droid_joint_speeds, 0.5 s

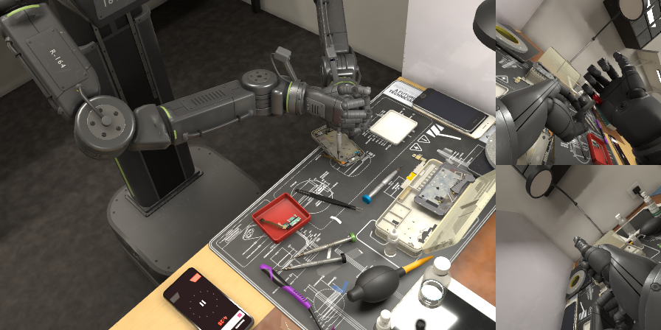R joints 50 9 -89 84 135 49 9, 550 166 160, 40 92 -3, 92 -40 1, 0, tips 54 80 67, 19 46 68, 4 47 71, -10 43 67, -25 41 59. L joints 31 47 -70 87 54 26 87, 531 108 85, 20 -98 0, -98 -20 0, 0, tips 15 -28 90, 16 -44 92, 5 -38 53, -8 -36 47, -18 -35 43. Torso joints 704. Base. Camera 937 -415 763, -53 39 -75, 69 72 -11

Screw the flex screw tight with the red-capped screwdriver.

[-0.02, 0.00, 0.00, 0.02, -0.07, 0.03, 0.02, 1.00, 0.000, 0.000, 0.000, 0.000, 0.000, 0.000, 0.000, 0.000, 0.000, 0.000, 0.000, 0.000, 0.000, 0.000, 0.000, 0.00, 0.00, 0.00, 0.00, 0.00, 0.00, 0.00, 1.00, 0.000, 0.000, 0.000, 0.000, 0.000, 0.000, 0.000, 0.000, 0.000, 0.000, 0.000, 0.000, 0.000, 0.000, 0.000, 0.000, 0.000, 0.000, 0.000]
